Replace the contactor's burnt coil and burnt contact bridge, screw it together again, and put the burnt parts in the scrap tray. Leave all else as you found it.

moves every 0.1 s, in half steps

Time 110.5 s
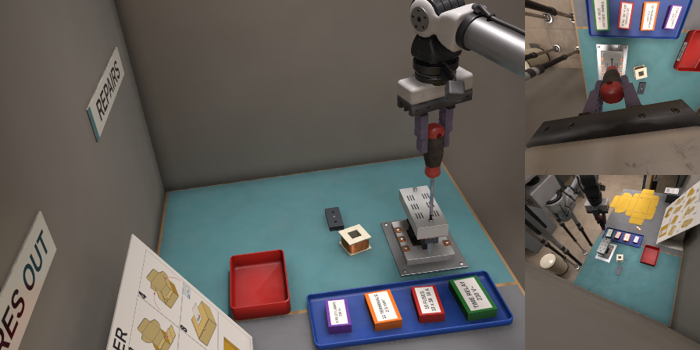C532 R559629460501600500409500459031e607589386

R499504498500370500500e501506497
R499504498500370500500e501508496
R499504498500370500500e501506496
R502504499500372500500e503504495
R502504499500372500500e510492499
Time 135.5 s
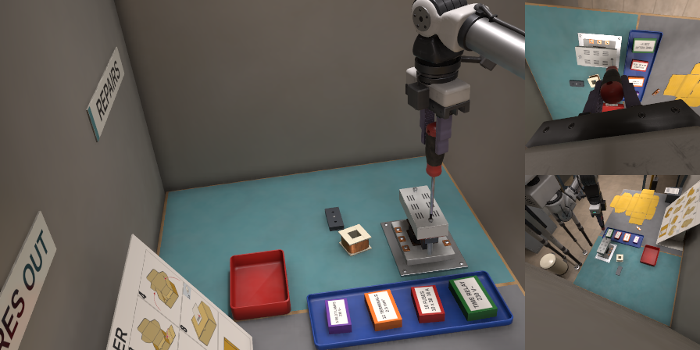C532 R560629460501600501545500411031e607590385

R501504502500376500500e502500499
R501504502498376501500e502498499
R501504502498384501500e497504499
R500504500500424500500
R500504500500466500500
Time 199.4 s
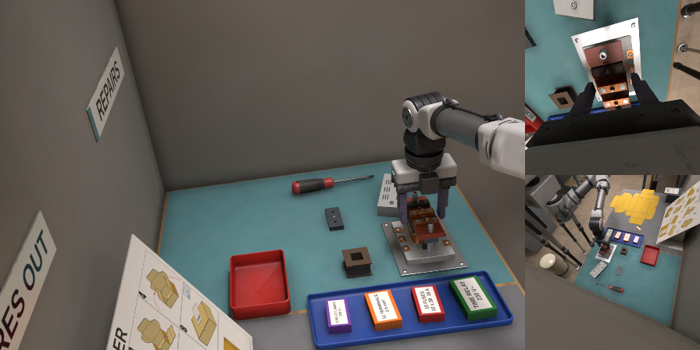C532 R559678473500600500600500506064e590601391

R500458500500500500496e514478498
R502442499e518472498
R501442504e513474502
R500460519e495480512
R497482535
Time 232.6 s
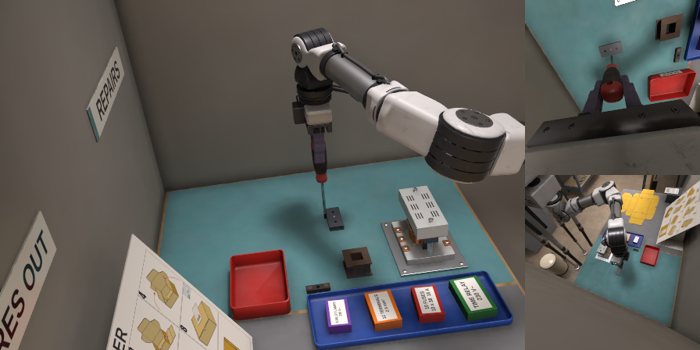C532 R512652500498600500506500400032e560608425

R509500501
hold
R500500500500500500507
R500500500500500500490
hold
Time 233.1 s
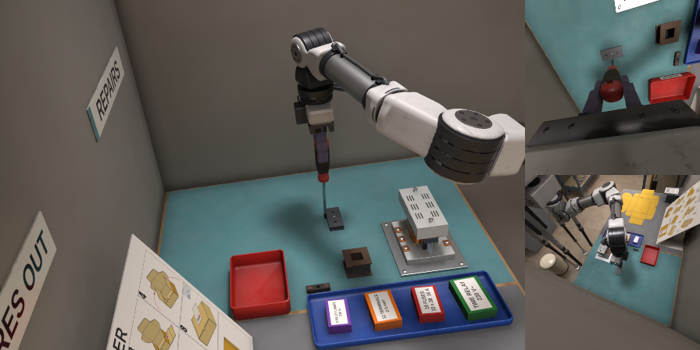C532 R513652501500600500506500400032e560608425

hold
hold
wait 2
R502474499500498500500e505480503
R511450496500492500500e511466501
R540430487500474500500e524456482
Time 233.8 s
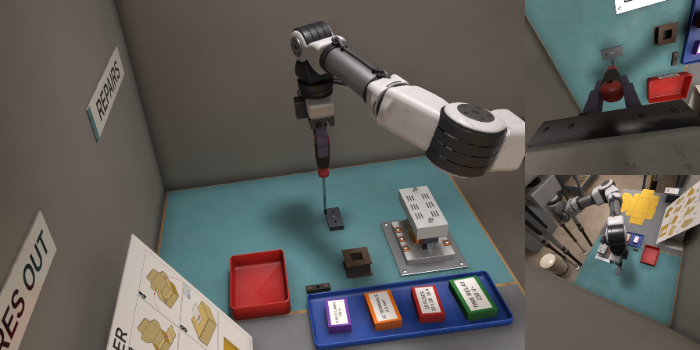C532 R514647500500600500508500400031e561605425

R570428477500456500500e536452463
R591430469500442500500e549446449
R605438466499432498500e558442445
R612446464499428498500e559454443
R612454464499428498500e552476445
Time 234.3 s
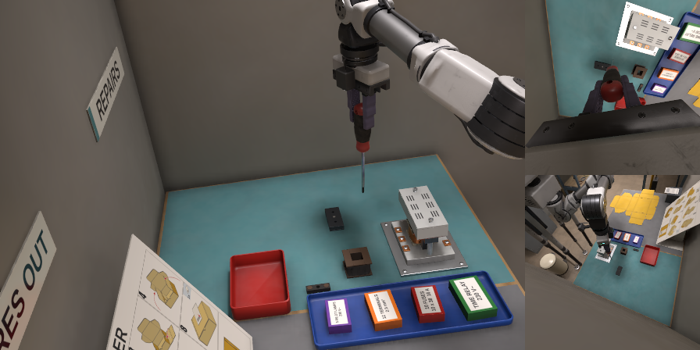C532 R536631493499600500556500417031e574592413

R603466467499434498500
R589478471501442497500e543490457
R569488478501456497500e526504469
R548496485499468498500e515508476
R525500492499482498500
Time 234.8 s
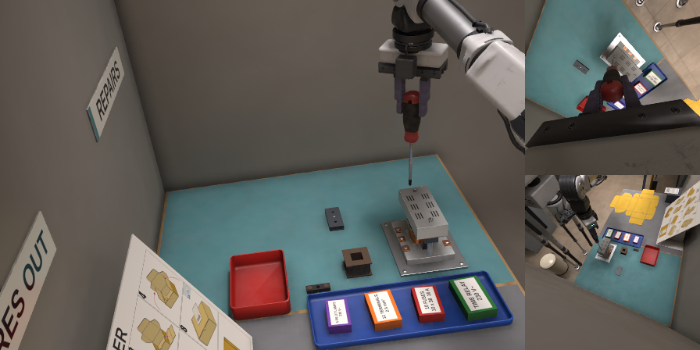C532 R556626486500600500587500450031e583590403

hold
hold
hold
R501504502
R502508506
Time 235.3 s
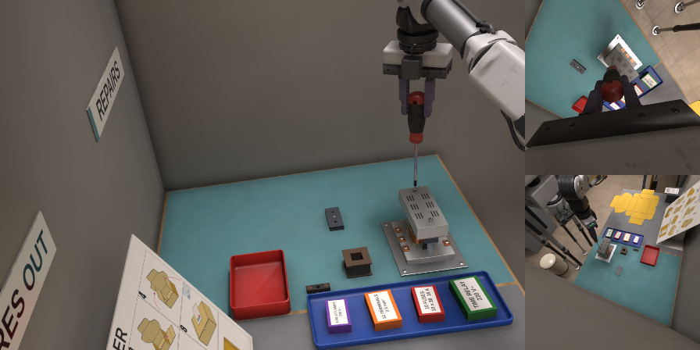C532 R558626486500600500588499453031e583590403

R502510506
R501508502
R500508500
R500508500500508500500
R502506499500550500500
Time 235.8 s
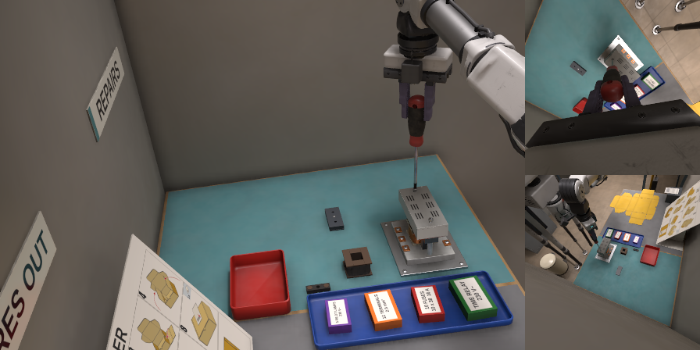C532 R558628487500600500586500448031e582591403

R501504497501596502500
R499504498500622500500e472544503
R499504498500626500500e484526503
R499504498501628502500e496510499
R499504498501628502500e499506498
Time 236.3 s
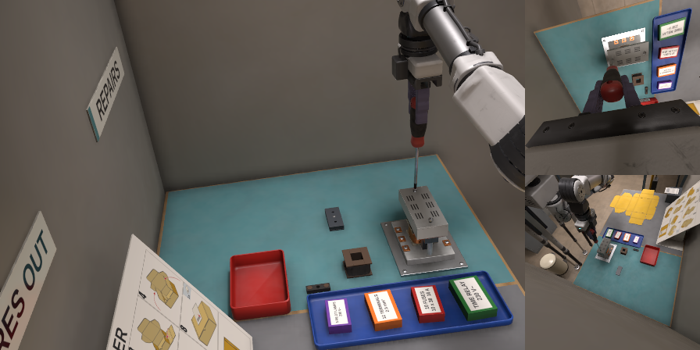C532 R558628486500600500496500400031e577600403

R497504499500628500500e501502497
R497504499501628502500e503500497
R497504499501628502500e503498497
R497504499501628502500e497506499
R496504501501628502500e497506499
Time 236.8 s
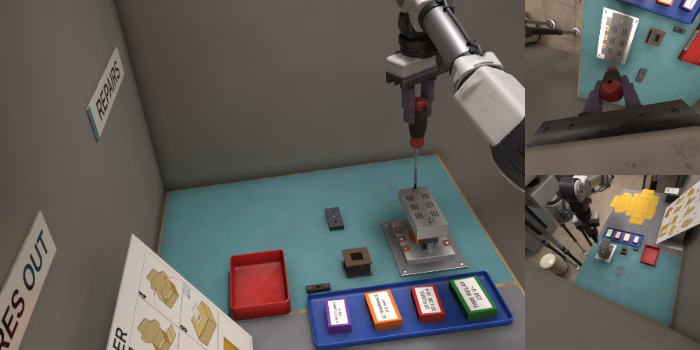C532 R558628486500600500409500460031e577600403

R496504501500628500500e502498499
R496504501502628499500e506494498
R498504501503628501500e501504497
R499504503503628501500e497508499
R499504503502628499500e498504501
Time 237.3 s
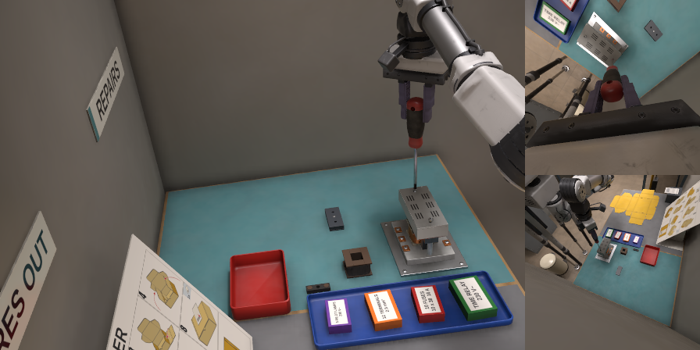C532 R557628486500600499424500565031e577600403

R499504504500628500500e499502498
R499504504502630499500e501500497
R501504502502630499500e502498499
R501504502502628499500e497506499
R501504502502628499500e496510499
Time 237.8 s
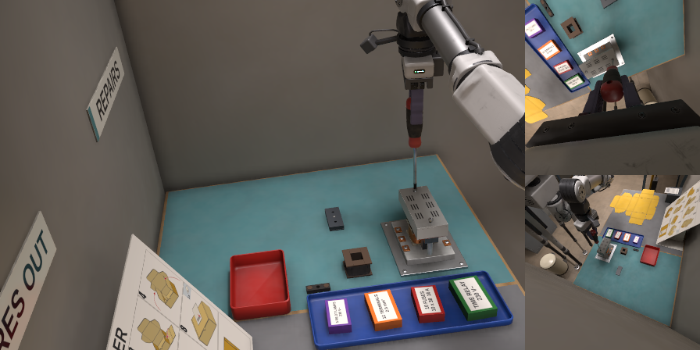C532 R557628486499600500526500597031e577599403

R501504502500620500500e494510502
R501504502500578500500e498504501
R501504502500532500500
hold
hold
R500498500
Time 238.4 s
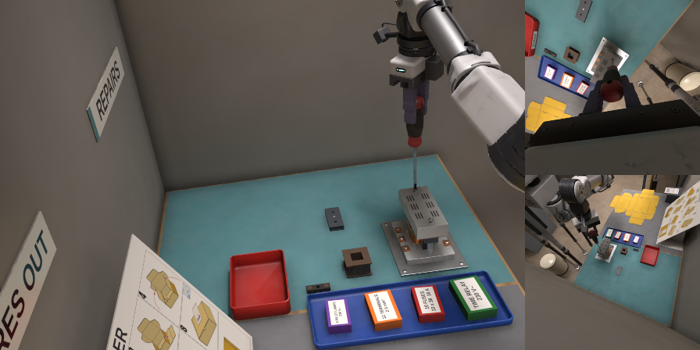C532 R557628487500600500566501575031e576600404

R500492500502492499500
R500492500502452499500e520470496
R500494500499406498500e539444491
R499498498499378498500
R499498498500374500500e530460496
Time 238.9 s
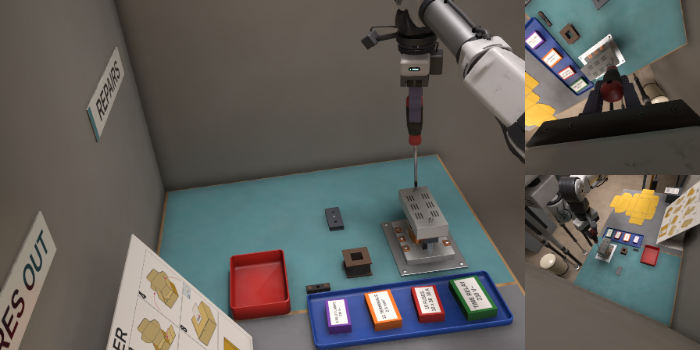C532 R557627487500600500517500599031e582591403

R499500498500374500500e511486496
R499500498500374500500e499502498
R501500497499374498500e502500499
R501500497499374498500e504496499
R501500497500372500500e504496499
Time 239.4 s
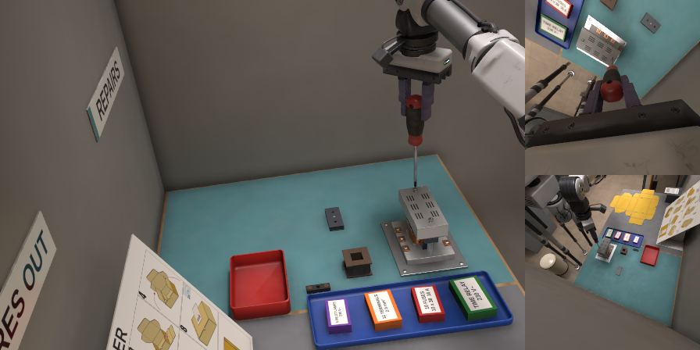C532 R557627486500600500419500558031e584589402

R502500499500372500500e502500499
R502500499500374500500e500502500
R502498499499374498500e496504501
R503498501499374498500e496504499
R503500501502372499500e504496499
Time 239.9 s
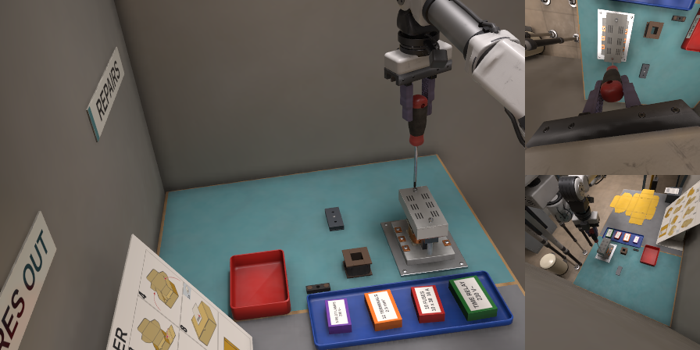C532 R558627486500600500407500462031e584589402

R501500502500372500500e506492500
R500500500499372498500e504494501
R501500502499374498500e498500501
R501500502500374500500e496504499
R501500502500374500500e496504499
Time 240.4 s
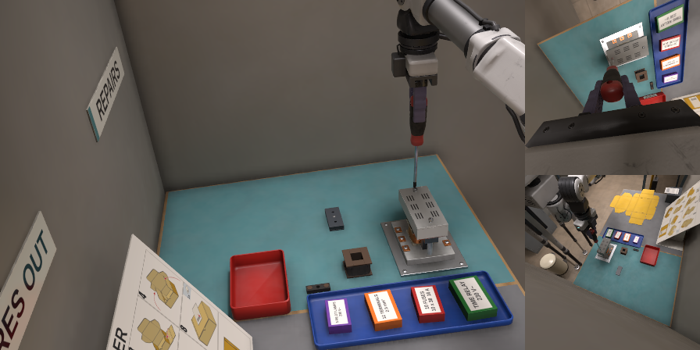C532 R558627486500600500505500400031e585589402

R501498502502372499500e496504501
R499498503502372499500e498502501
R499500503500382500500e503496501
R500508500500424500500
R500512500500476500500
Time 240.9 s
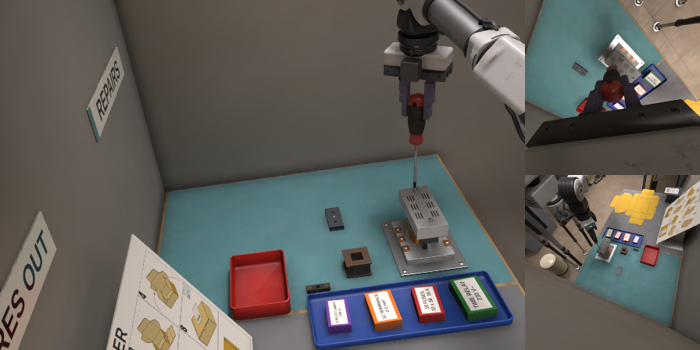C532 R558628487500600500586500450031e585588403

R502510499500544500500
R500506500500596500500e466546500
R499504498500622500500
R499504498500628500500e465554503
R499506498500628500500e478538503
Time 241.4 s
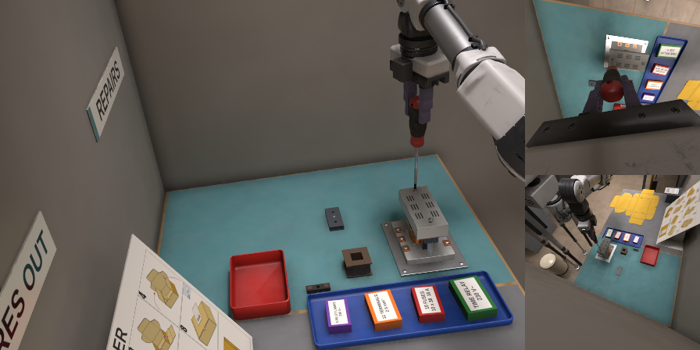C532 R558628486500600500530500405031e578598403

R499506498501628502500e493518498
R497506499501630502500e503502495
R497504499500630500500e506496494
R497506499500630500500e499506498
R497506499501628502500e497508499
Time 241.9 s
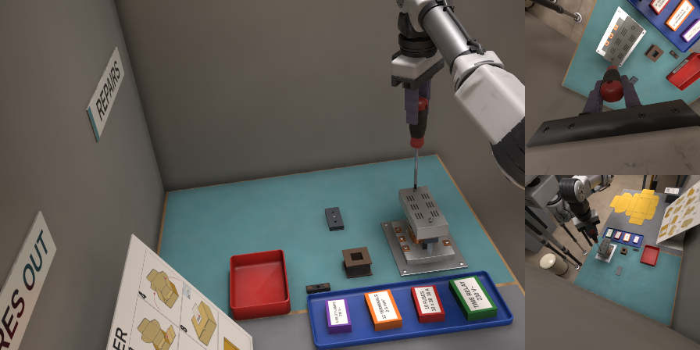C532 R558628486500600499427500432031e577600403

R497506499503628501500e501502497
R496504501502630499500e501502497
R496504501500630500500e500502500
R497506503501630502500e500502500
R499506503503628501500e499504498
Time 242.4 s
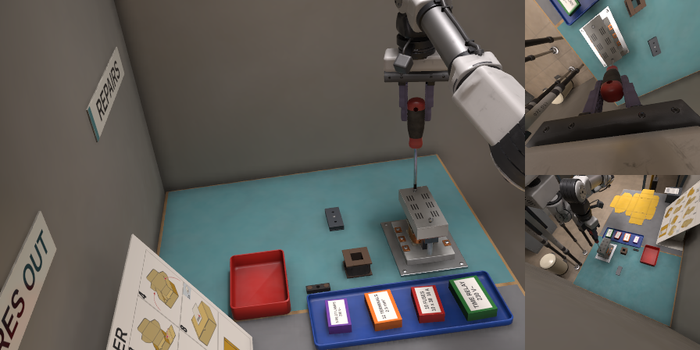C532 R558628486500600499403500526031e577600403

R499506503503628501500e499504498
R499506503502630499500e501500497
R499506503502630499500e498506501
R501506502502630499500e497508499
R501506504502630499500e498504501
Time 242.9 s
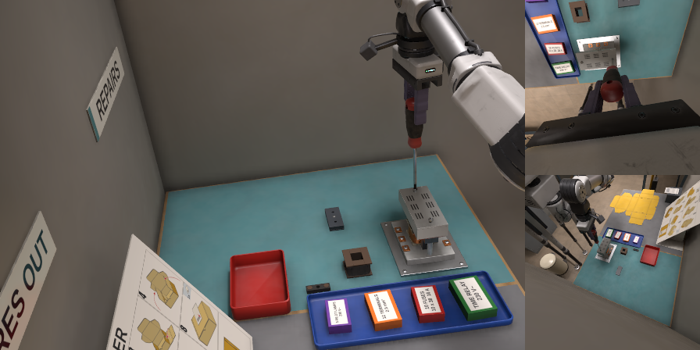C532 R557628486500600500492500600031e577600404

R501506504500630500500e503496497
R501506504500620500500e490514503
R501506502502578499500
R500506500502534499500
hold
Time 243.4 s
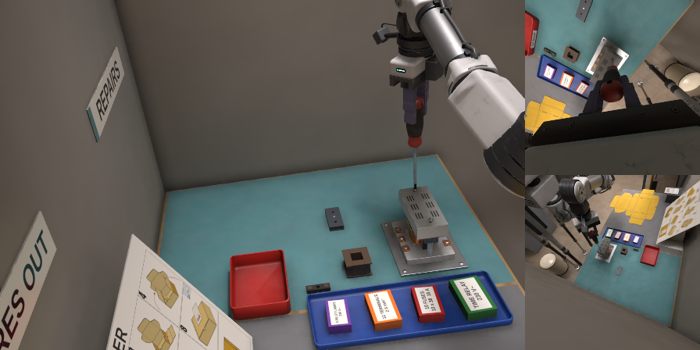C532 R557628487500600500566500575031e575602404

hold
R500498500
R500492500501492497500
R500490500502452499500e522466495
R500494500500406500500e539442491
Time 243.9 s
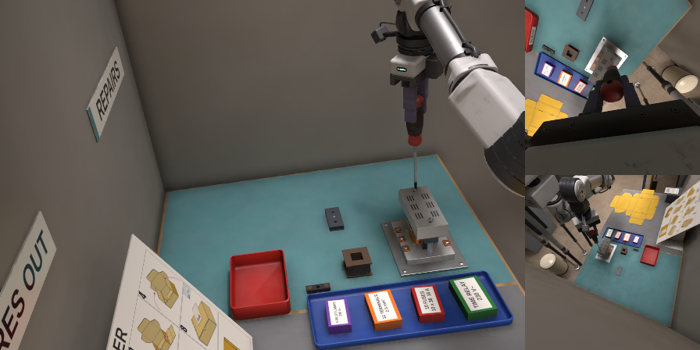C532 R557627487500600500556499583031e577600404

R499498498500380500500e550430492
R499500498500374500500e534454495
R499500498500372500500e518476496
R499500498501372497500e506492500
R499500498501374497500e504498499
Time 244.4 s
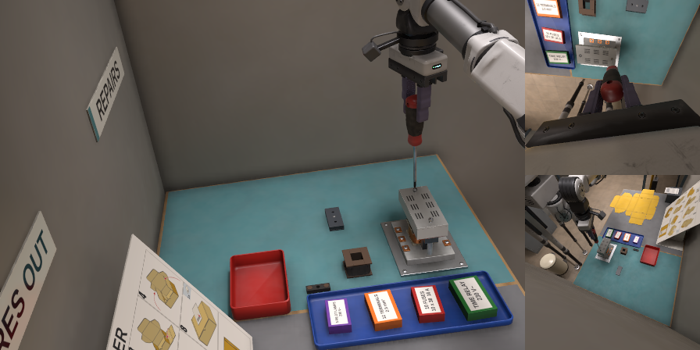C532 R557627486500600500452500587031e584589402

R501500497499374498500e501502497
R502500499500374500500e498502501
R502498499500374500500e502498499
R502498499499372498500e502498499
R502500499499372498500e503496501
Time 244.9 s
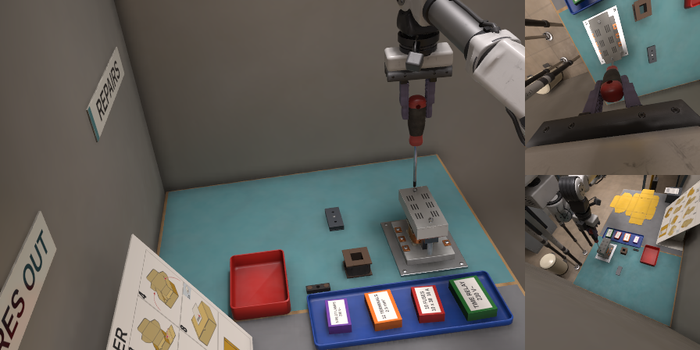C532 R558627486500600500400500495031e585589402

R502500499499374498500e502498499
R503500501500374500500e500500500
R503500501500372500500e498502501
R501500502499372498500e496504501
R501500502501374497500e496504501
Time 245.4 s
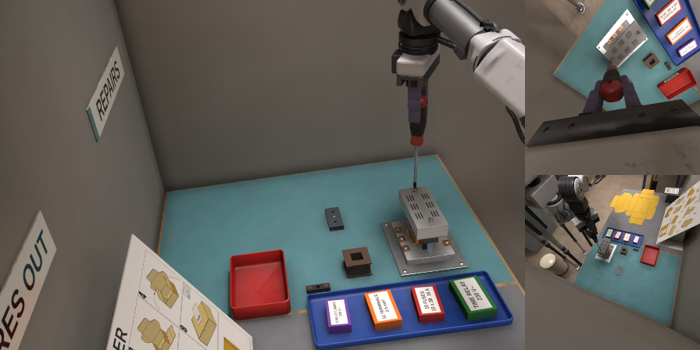C532 R558627486500600500462500408031e584589402

R501500502500374500500e496504501
R501500502500372500500e496502501
R501498502500372500500e498500501
R498498501502374499500e500498500
R498500501500382500500e496504501
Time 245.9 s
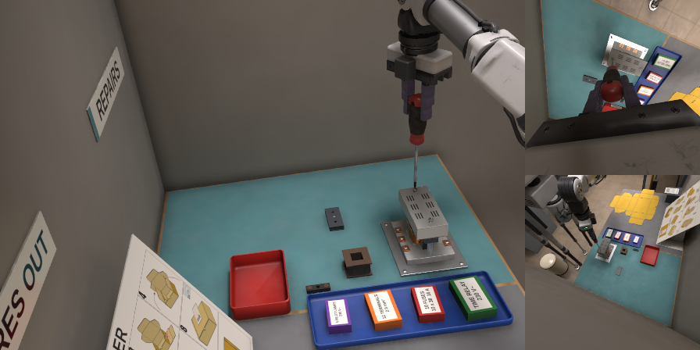C532 R558627487500600500558500418031e584589403

R498508501499422498500
R500512500500476500500
R502510499500544500500
R501506497501596502500e470546499
R499504498500622500500
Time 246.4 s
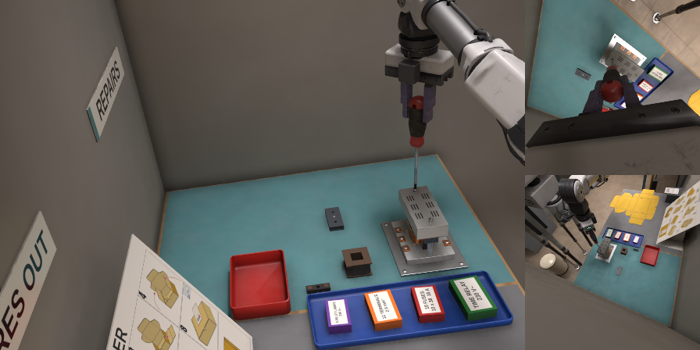C532 R558628487500600500568500427031e580594403

R499504498500628500500e476538504
R499504498500630500500e488520502
R499504498501630502500e499506498
R499504498501630502500e497508499
R497504499500628500500e499504498
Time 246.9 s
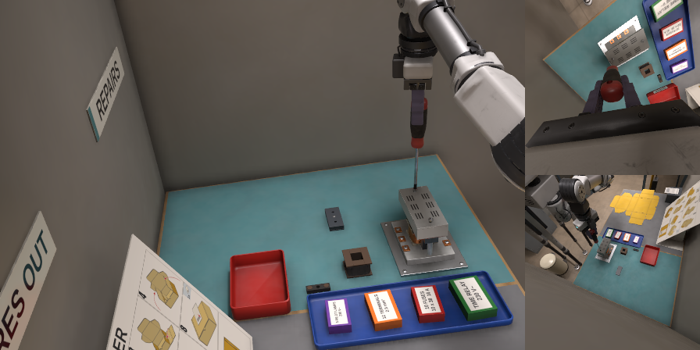C532 R558628486500600500464500407031e577600403

R498504501500628500500e502498499
R498504501501630502500e500502500
R498504501501630502500e497506499
R498504501500630500500e499504498
R496504501500628500500e503498497
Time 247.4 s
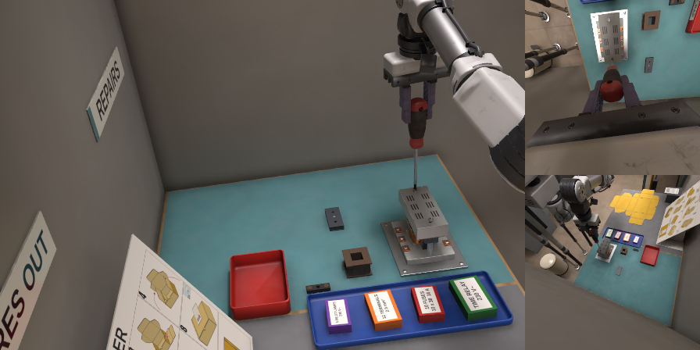C532 R558628486500600500400500492031e577600403

R498504501501628502500e503500497
R499504503503630501500e501500497
R499504503500630500500e502496499
R499504503500630500500e498502501
R499504503500630500500e498504501
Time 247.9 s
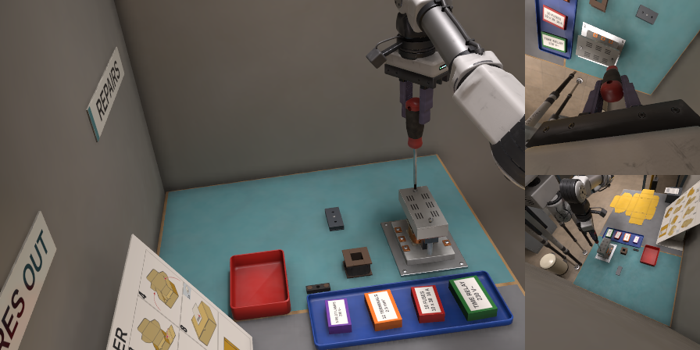C532 R557628486500600499450500586031e577599403

R499504503502630499500e502500499
R501504502502628499500e498504501
R501504504501628502500e497504499
R501504504501622502500e502498499
R501504502500580500500
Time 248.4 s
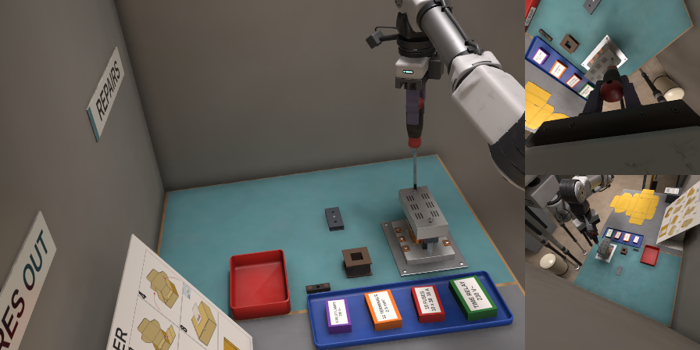C532 R557629487500600500555500584031e577599404

R500504500502534499500e501502497
hold
hold
R501498502
R501492502500492500500
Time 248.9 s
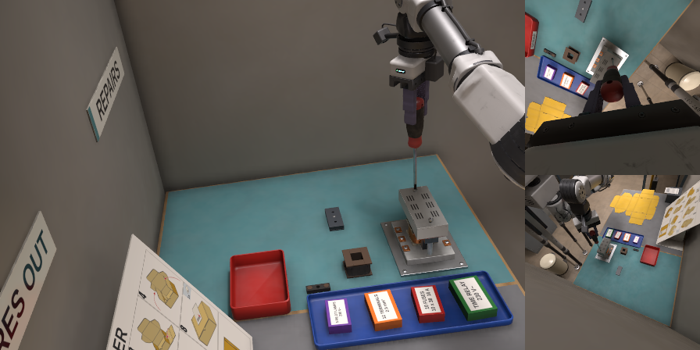C532 R557629487500600500566500575031e577599403

R500490500500452500500e520468498
R500494500502406499500e540444493
R499498498500380500500e542446493
R499500498500374500500e524470496
R499500498500372500500e508492498
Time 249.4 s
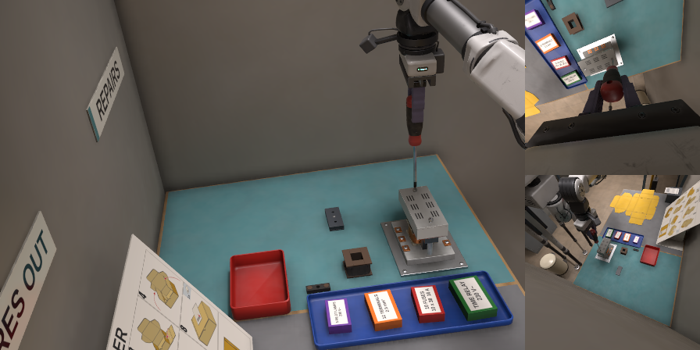C532 R557627486500600500495500600031e584589403

R499500498501372497500e501502497
R501500497499374498500e497504499
R501500497499374498500e502500499
R502500499500374500500e504496499
R502500499500372500500e504498499
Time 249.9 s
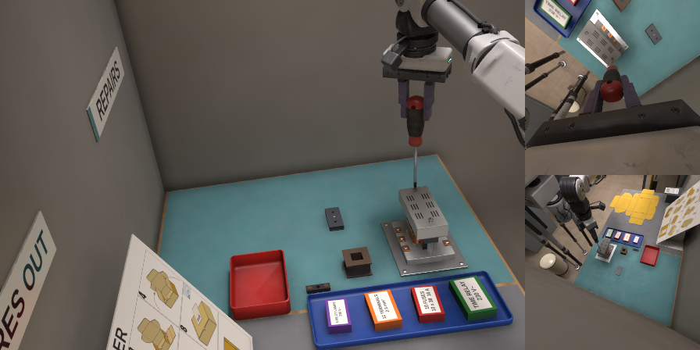C532 R558628486500600500408500539031e584589402

R502498499500372500500e500498500
R500500500499374498500e500500500
R500500500499374498500e498502501
R503500501499374498500e496506499
R503498501500372500500e502496499
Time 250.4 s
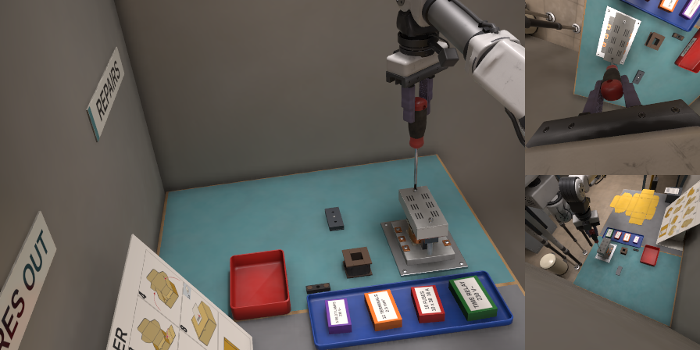C532 R558627486500600500425500434031e584589402

R503500501502372499500e506494498
R501500502501372497500e504496499
R501500502501374497500e500500500
R501500504501374497500e496504501
R501500504502374499500e494506502
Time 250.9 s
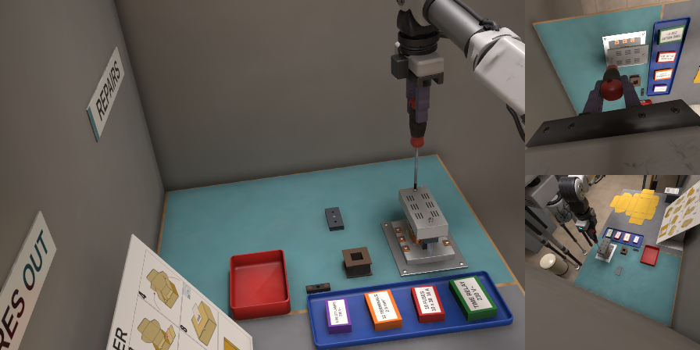C532 R558627486500600500528500404031e585588402

R499500504502374499500e496506499
R499502503502380499500e497504499
R499508503502422499500e497506499
R500514500502476499500e494514496
R500512500502544499500
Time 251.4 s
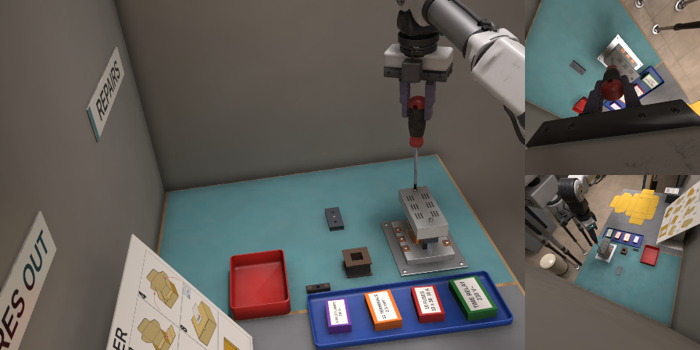C532 R558628487500600499587500451031e584589403

R500512500502596499500
R499512498502624499500e457570503
R499512498502628499500e477546499
R499512498502630499500e494518496
R499512498502630499500e501508496
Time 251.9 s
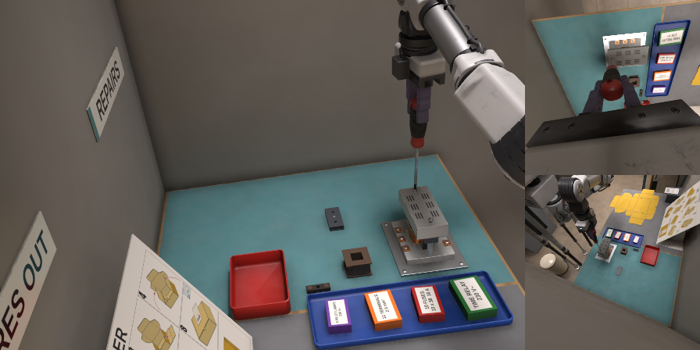C532 R558628486500600499508500400031e577599403

R497512499502630499500e501506496
R497512499502630499500e497514497
R498512501502630499500e496512499
R498512501502630499500e501506497
R498512501502630499500e505498496
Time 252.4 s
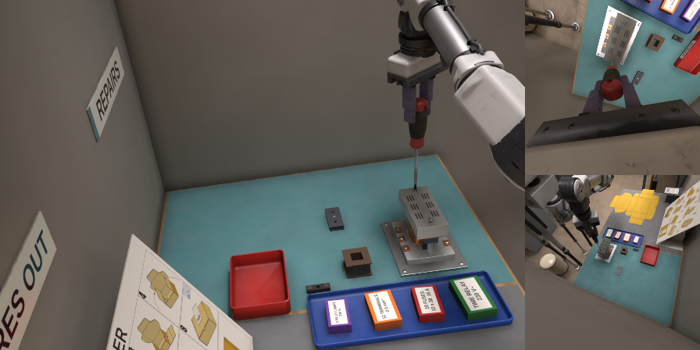C532 R558628486500600500414499450031e577599403

R498512501502628499500e499508496
R498512501502628499500e496510499
R496512501500630500500e496510499
R499512503502630499500e499506498
R499512503502630499500e501502497
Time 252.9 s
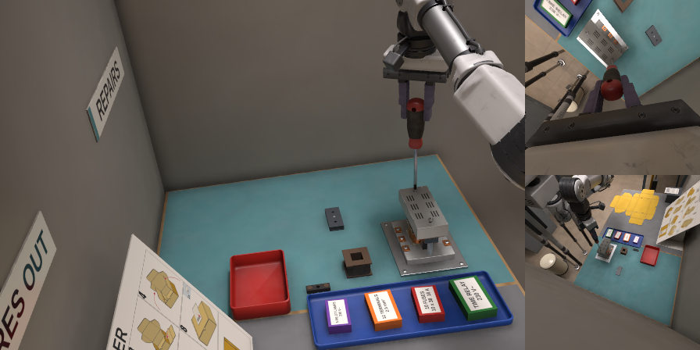C532 R558628486500600500417500556031e577599403

R499512503502630499500e496512499
R499512503502630499500e496512499
R499512503500630500500e499506498
R501512502502630499500e505496496
R501512502502630499500e501504497
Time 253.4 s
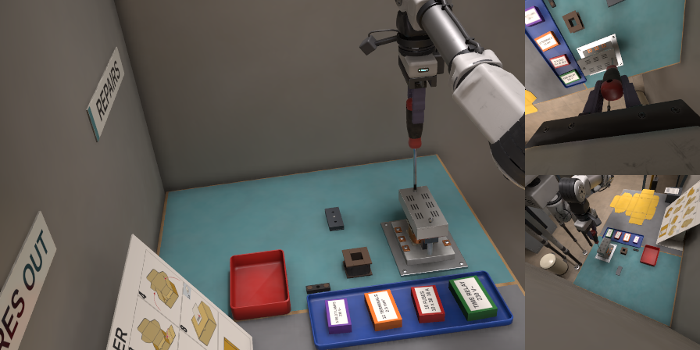C532 R557628486500600500514500599031e577599404

R501512502502622499500e496512499
R501512502502580499500e492516501
R498512501502534499500e495512497
Re497512497
hold
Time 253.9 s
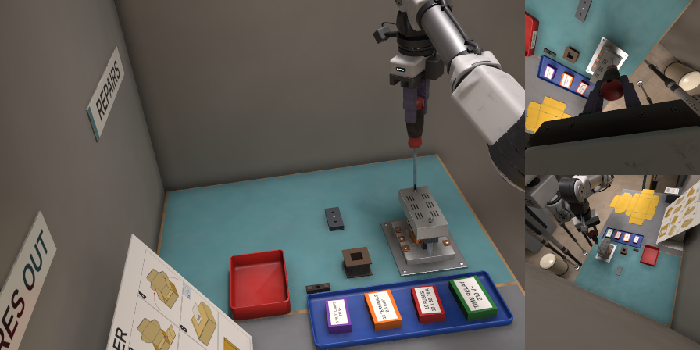C532 R558628487500600500566500575031e576600404

R498510501
R501498502
R500486500500494500500
R499484498500452500500e522464497
R499490496500404500500e543440490
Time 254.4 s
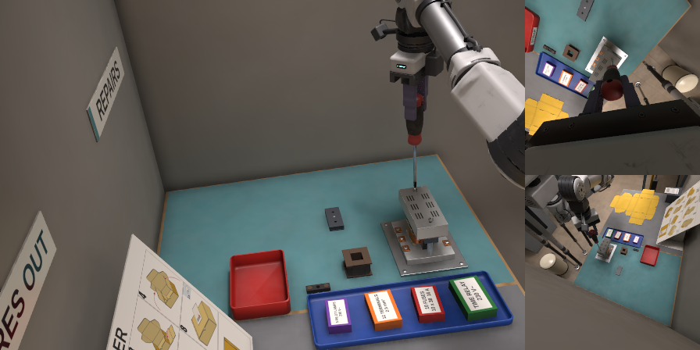C532 R557626487500600500556500583031e578597404

R499498496500378500500e549436490
R497500497500374500500e532462494
R497500499500374500500e511488496
R499500498500374500500e499504498
R501500497500374500500e497506499
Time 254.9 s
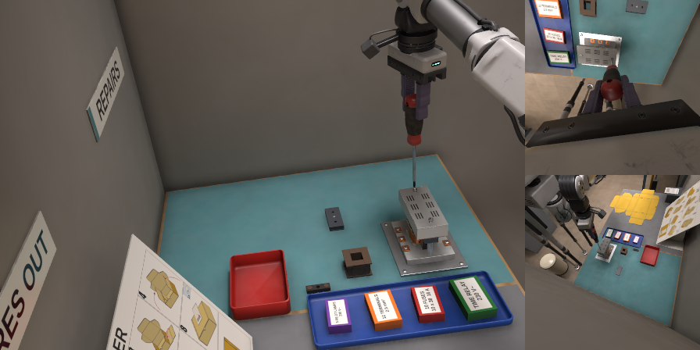C532 R557626486500600500452500588031e584589402

R501500497499374498500e504496499
R502498499499374498500e506492498
R502500499500372500500e504494499
R502500499500372500500e501500497
R502500499500374500500e499504498
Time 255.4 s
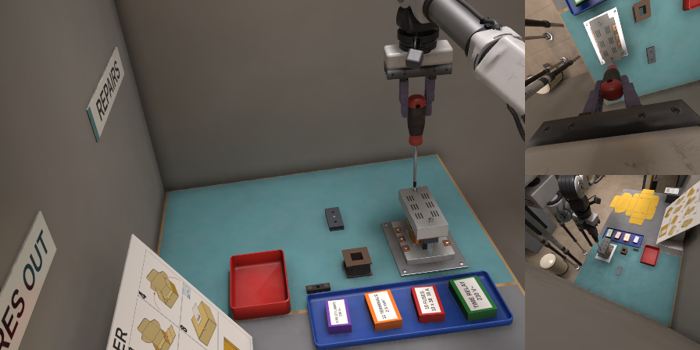C532 R557626486500600500400500506031e585588402

R502500499499374498500e496506501
R503500501499374498500e496504501
R501500502502372499500e498500501
R501500502500372500500e500498500
R503500501500372500500e500498500
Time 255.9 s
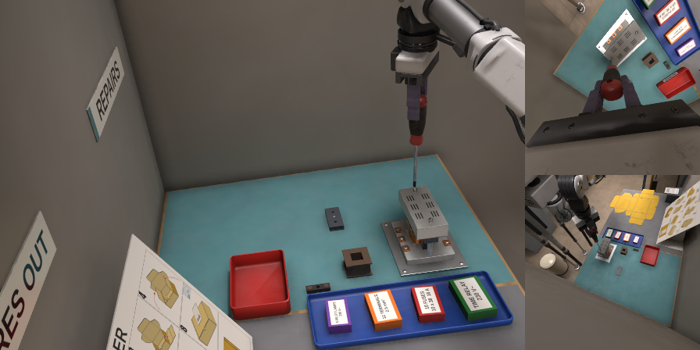C532 R558626486500600500462500408031e585589402

R503500501499374498500e501498502
R501498502502374499500e498502501
R499498503502372499500e496506501
R499500503500372500500e494506502
R499500503499382498500e507490502
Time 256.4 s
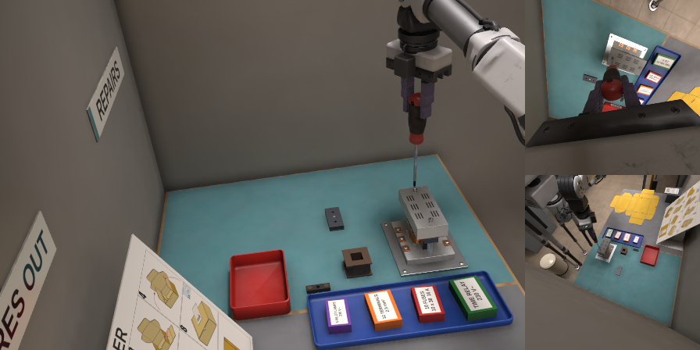C532 R558626486500600500558500419031e584589403

R500500500500424500500
R500498500500468500500
R500500500
hold
hold
